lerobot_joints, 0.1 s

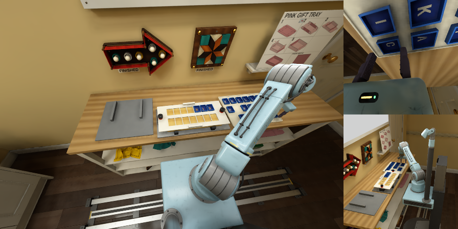R joints 46 53 -24 71 1 72 -1, 395 -539 47, 0 0 -100, 100 0 0, 57. Torso joints 495. Base. Camera 13 175 614, 59 -8 -80, -13 -99 0
{"j1.pos": 45.9, "j2.pos": 52.5, "j3.pos": -23.8, "j4.pos": 70.8, "j5.pos": 1.4, "j6.pos": 71.5, "j7.pos": -1.4, "grip.pos": 80, "t1.pos": 495.2, "forward.pos": 0.0, "left.pos": 0.0, "turn_left.pos": 0.0}

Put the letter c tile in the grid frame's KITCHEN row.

{"j1.pos": 46.0, "j2.pos": 53.7, "j3.pos": -23.5, "j4.pos": 71.0, "j5.pos": 2.3, "j6.pos": 70.0, "j7.pos": -1.1, "grip.pos": 80, "t1.pos": 495.2, "forward.pos": 0.0, "left.pos": -0.2, "turn_left.pos": 0.0}
